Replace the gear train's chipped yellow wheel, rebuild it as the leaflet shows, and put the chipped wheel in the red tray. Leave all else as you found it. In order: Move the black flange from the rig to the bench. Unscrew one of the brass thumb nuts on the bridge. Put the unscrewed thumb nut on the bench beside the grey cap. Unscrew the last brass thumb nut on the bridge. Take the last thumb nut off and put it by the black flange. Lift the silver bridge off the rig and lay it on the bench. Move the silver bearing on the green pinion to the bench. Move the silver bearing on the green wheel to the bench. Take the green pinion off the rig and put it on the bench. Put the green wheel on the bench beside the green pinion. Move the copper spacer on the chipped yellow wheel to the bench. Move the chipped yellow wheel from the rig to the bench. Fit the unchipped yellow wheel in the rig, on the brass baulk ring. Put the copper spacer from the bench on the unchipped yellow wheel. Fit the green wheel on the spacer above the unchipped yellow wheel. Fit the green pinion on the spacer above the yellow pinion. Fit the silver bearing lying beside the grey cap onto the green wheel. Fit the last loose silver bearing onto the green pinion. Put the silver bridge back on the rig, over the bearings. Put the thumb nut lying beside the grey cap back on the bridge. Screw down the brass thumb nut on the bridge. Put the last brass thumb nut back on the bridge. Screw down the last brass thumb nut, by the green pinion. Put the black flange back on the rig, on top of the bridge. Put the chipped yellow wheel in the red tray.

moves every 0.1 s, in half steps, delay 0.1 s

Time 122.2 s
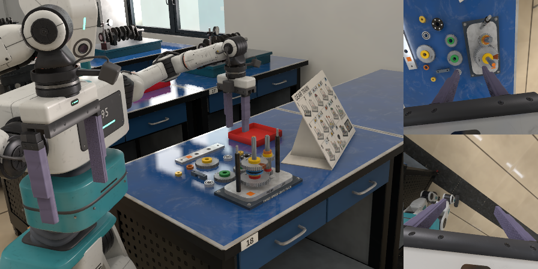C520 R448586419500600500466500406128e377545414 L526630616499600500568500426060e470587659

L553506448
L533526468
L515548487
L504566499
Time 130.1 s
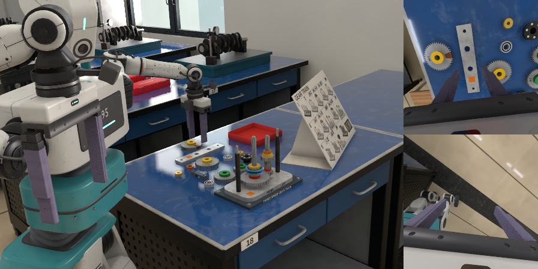C520 R448586419500600500466500406128e377545414 L489666686500600501567500426060e418580666

L527510416
L522520429
L513524458
L506522483
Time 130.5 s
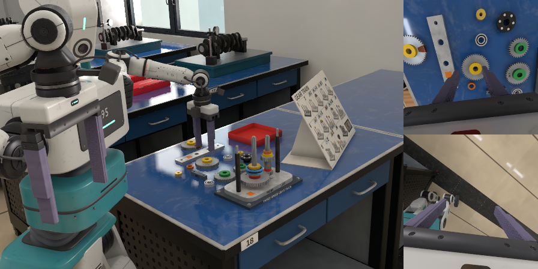C520 R448586419500600500466500406128e377545414 L495669669500600500567500426060e423581667

L501514496
hold
hold
L500500500
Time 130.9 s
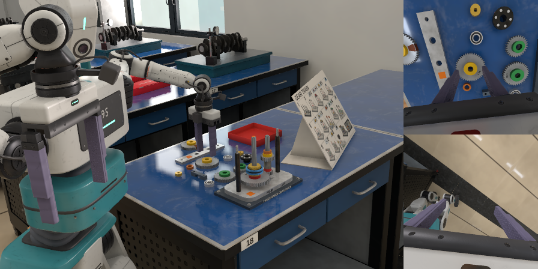C520 R448586419500600500466500406128e377545414 L495671668500600500567500426060e423581667

L500502500500500500491
L500508500
L500516500
L500526502
L500530500
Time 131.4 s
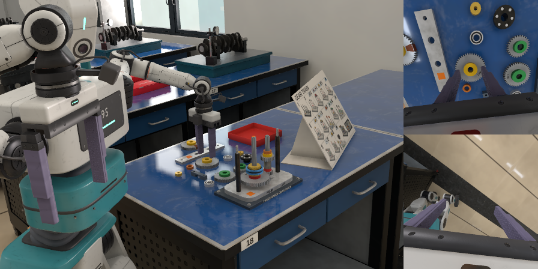C520 R448586419500600500466500406128e377545414 L495675668500600500567500426051e424581667

L498524500
L500516500e504508501
L500510500
L500506500
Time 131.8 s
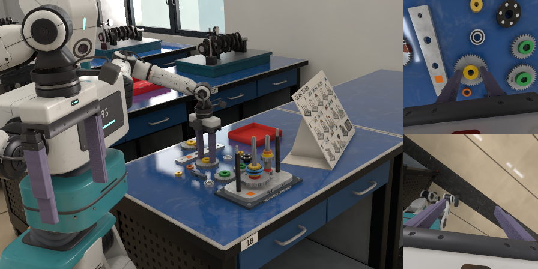C520 R448586419500600500466500406128e377545414 L495679668500600500567500426051e425582668

hold
L500500500
L500500500500500500477
hold
L500500500
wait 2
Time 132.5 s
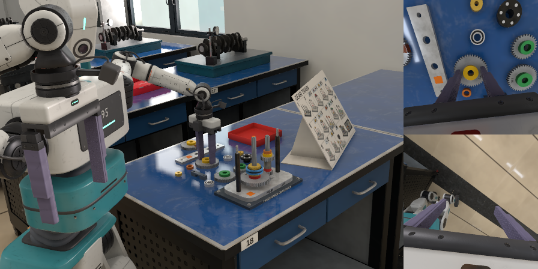C520 R448586419500600500466500406128e377545414 L495679668500600500567500426041e426582668

hold
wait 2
L500488500
L500472500
L503442496
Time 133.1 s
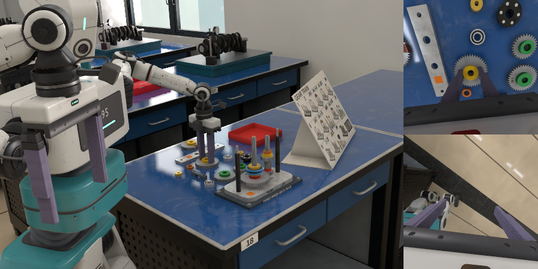C520 R448586420500600500466500406128e377545414 L495678668500600500567500426039e425582668

L506416491e480496498
L515410476
L527416458
L536426442500502500500
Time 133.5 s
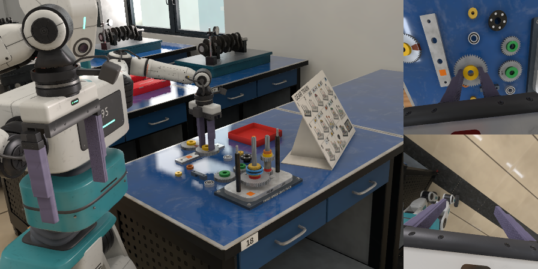C520 R448586420500600500466500406128e377545414 L496663665500600500568500426039e423581667

L544434431
L547440428e561514502
L545442428
L545440428
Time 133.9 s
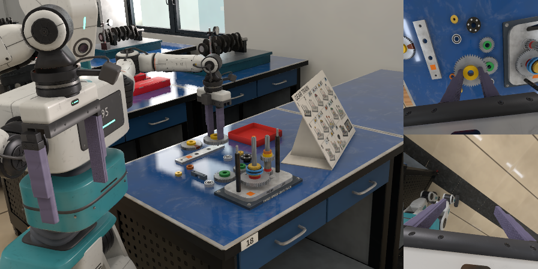C520 R448586420500600500466500406128e377545414 L507647649500600500567500426039e436583668

L545440428500502500500
L547442428
L548444426
L548446424498502498500
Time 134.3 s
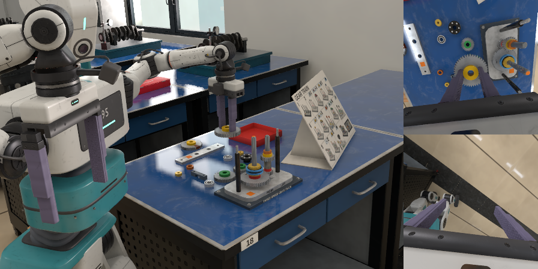C520 R448586420500600500466500406128e377545414 L518635634499600500566501425039e455585665

L548454422
L549466420
L548478422
L542492435
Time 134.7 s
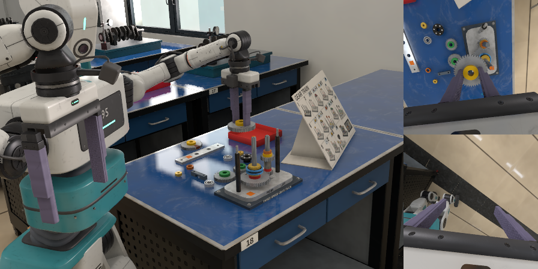C520 R448586420500600500466500406128e377545414 L529626617500600500566500425039e475587656

L530506453500502500500
L515518476
L504524493
L498522500
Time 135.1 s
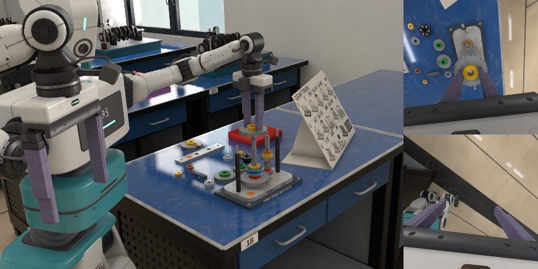C520 R448586419500600500466500406128e377545414 L535628608500600500565500424039e480588652

L500514500
hold
hold
L498496498
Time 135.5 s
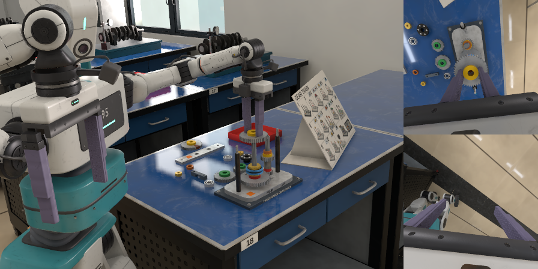C520 R448586420500600500466500406128e377545414 L535632608500600500565500424039e479589653

hold
L500498498
L500508498
L498520498
L498536498
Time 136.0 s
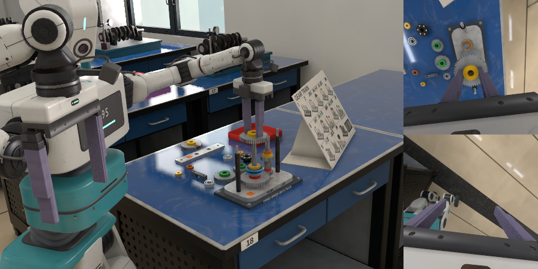C520 R448586420500600500466500406128e377545414 L535634608500600500565501424039e479589653

L500550498
L498554498
L500554498
L498550498
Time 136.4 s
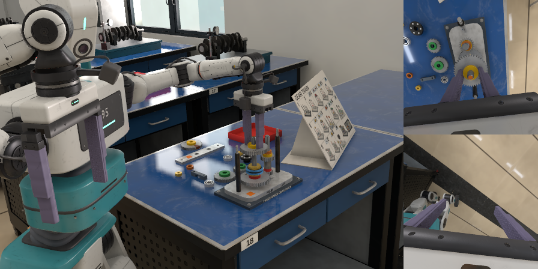C520 R448586420500600500466500406128e377545414 L535646608500600500565500424039e477591655

L498542498
L500528498
L498516498
L498508498
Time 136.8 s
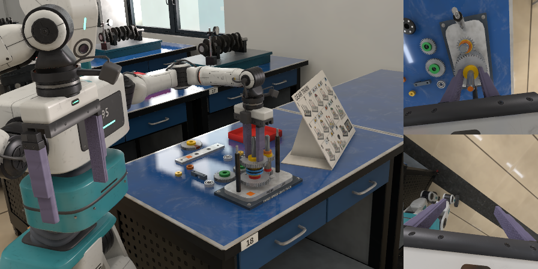C520 R448586420500600500466500406128e377545414 L535655608500600500565500424039e476592655

L500506498500500500522
hold
hold
hold
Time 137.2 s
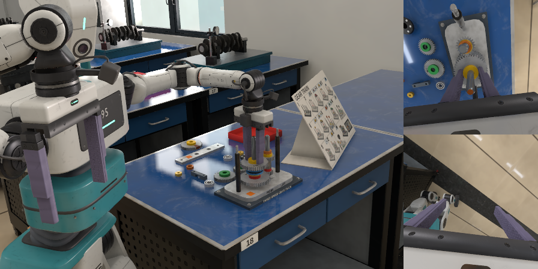C520 R447586420500600500466500406128e377545414 L535656608500600500565500424041e476592655

L498502500500500500500
hold
hold
hold
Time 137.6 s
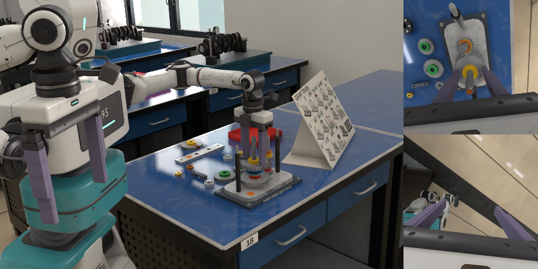C520 R447586419500600500466500406128e377545414 L535656608500600500565500424061e476592655

L500488500
L500470500
L500446500
L500428500e507484497
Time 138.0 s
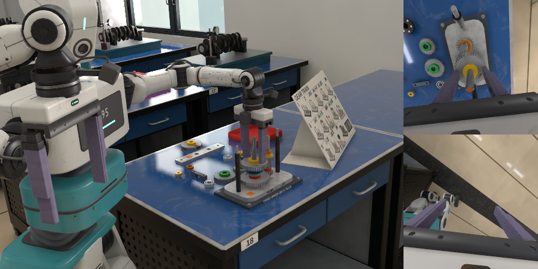C520 R448586420500600500466500406128e377545414 L534652608500600500565500424061e476592655

L500418500e511482494
L500418502500500500487e514484493
L495428505
L487444514
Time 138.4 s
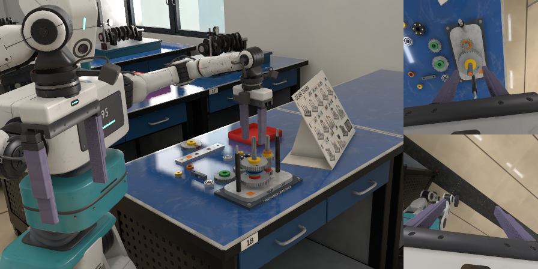C520 R448586419500600500466500406128e377545414 L534636608501600500565499424061e478589654

L467470532
L447494551
L434516562500498502500
L432530566
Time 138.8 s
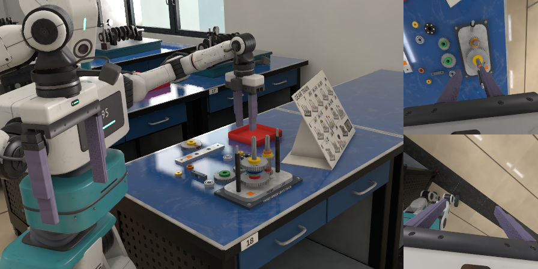C520 R448586419500600500466500406128e377545414 L525629617501600500565499424048e466586661

L432542566
L434548564
L434550562500498500500e398486520
L436552563
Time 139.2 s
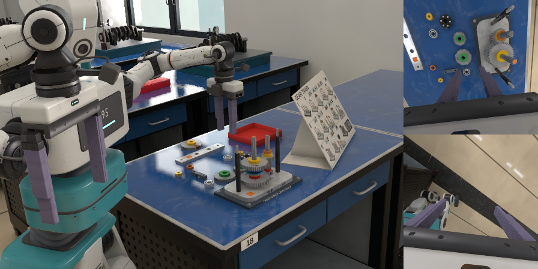C520 R448586419500600500466500406128e377545414 L510639631500600500566500425048e442583668

L436552563
L434552562
L436552563502498500500e414492493
L436554563e423498489
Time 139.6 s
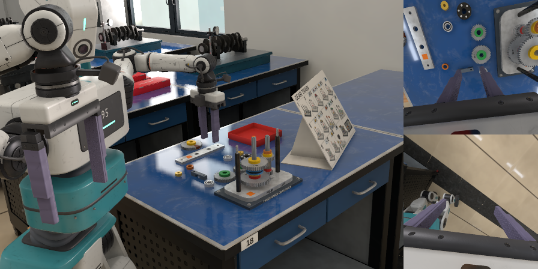C520 R448586419500600500466500406128e377545414 L495651644500600500567500425048e421580667

L437556561
L441558558
L452564547500498500500
L467568534e481508494
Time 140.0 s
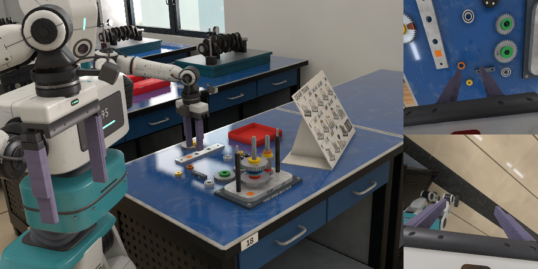C520 R447586419500600500466500406128e377545414 L483662656500600500567500426048e410579664

L482554519e496512499
L495534505
L500516500
hold
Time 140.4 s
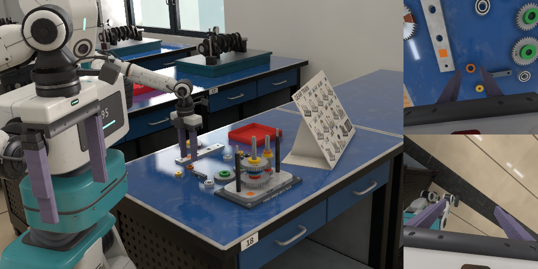C520 R448586420500600500466500406128e377545414 L478674660500600500568500426048e408580663

hold
L500506500500500500491
L500516502
L502526502
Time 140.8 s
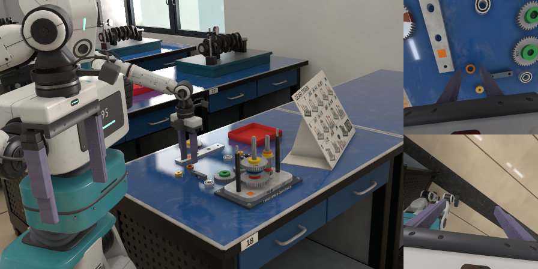C520 R448586419500600500466500406128e377545414 L478676660500600500568500426048e409580664

L502530500
L500526500
L500516500
L500508500
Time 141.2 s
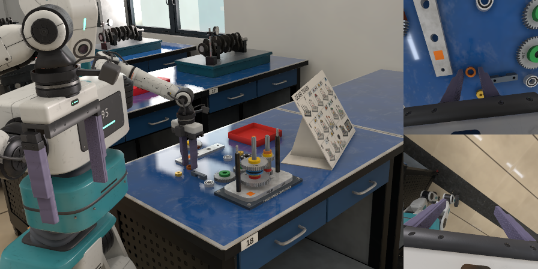C520 R448586419500600500466500406128e377545414 L479681661500600500568500426039e411581665

L500506500
hold
hold
L500500500500500500477
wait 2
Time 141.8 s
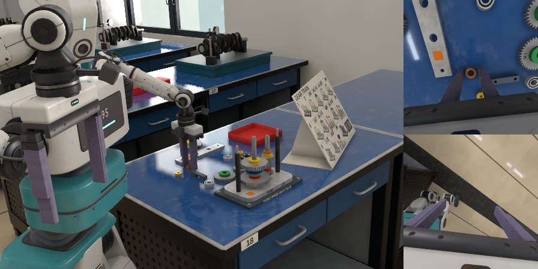C520 R448586419500600500466500406128e377545414 L479682661500600500568500426039e411581665

hold
hold
hold
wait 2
L500486500
